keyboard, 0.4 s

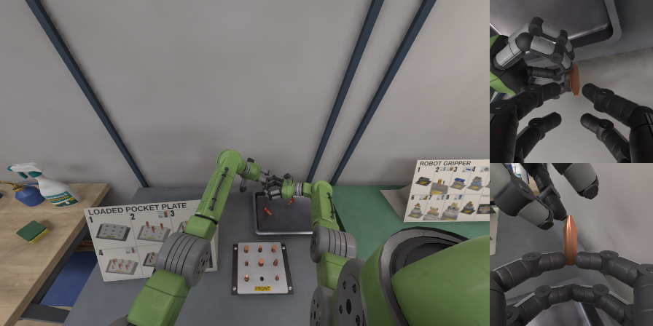R 92 665 537, -90 29 32, 33 0 94, 6, tips 19 -11 130, 18 11 131, -18 6 130, -18 -6 130. L 74 593 539, 51 76 40, -82 29 50, 21, tips 18 18 147, 18 -19 147, -18 -18 147, -18 18 146. Base. Camera 774, 0 68 73, 100 0 0

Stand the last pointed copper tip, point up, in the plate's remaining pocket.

R> d1 x6 L> d5 f14 w10 k3 q7 l2 x2 thumb 0 -2 0 index 0 2 0 middle 0 1 0
